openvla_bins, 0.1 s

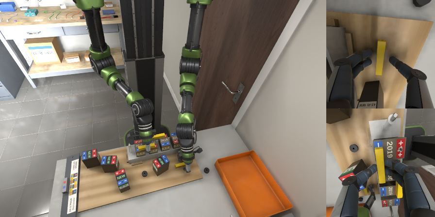R -85 193 862, -6 64 76, -26 -75 61, 11, tips 0 -14 145, 12 14 147, -12 14 147. L 110 302 914, -6 64 76, 26 75 -61, 38, tips 0 28 145, 12 -27 146, -12 -27 147. Base. Camera 901, 4 -68 -73

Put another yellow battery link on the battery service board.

128 128 127 128 128 128 0 128 132 123 128 125 125 128 124 125 128 127 127 128 128 128 78 128 128 128 128 128 128 128 128 128 128 128 128
